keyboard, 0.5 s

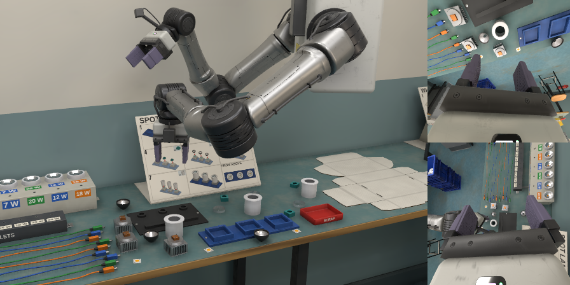R -208 252 1515, -62 60 -50, -57 10 82, 94. L -112 500 1390, 0 100 0, 100 0 -9, 64. Base. Camera 746, 0 31 95, 100 -1 0

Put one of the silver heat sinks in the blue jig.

B 54 22 -5.5
